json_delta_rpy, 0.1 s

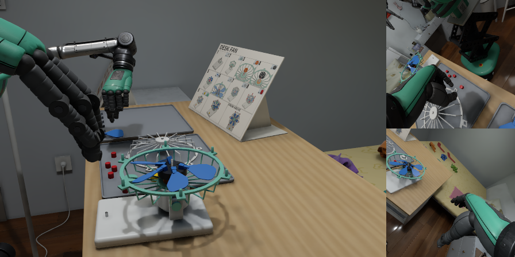R 419 -239 322, 0 0 -100, 91 42 0, 96, tips 15 -12 123, 21 106 124, 4 106 125, -13 107 122, -28 104 102. L 325 475 119, -1 -1 -100, 16 99 -1, 6, tips 15 -32 124, 15 -62 126, 6 -43 74, -10 -41 66, -22 -39 59. Base. Camera 574 -510 442, -2 94 -34, 100 2 -1

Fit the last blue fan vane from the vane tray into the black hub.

{"left": {"position": {"x": -13.4, "y": 21.8, "z": -3.9}, "rotation": {"roll": 0.0, "pitch": -0.2, "yaw": 4.6}}}
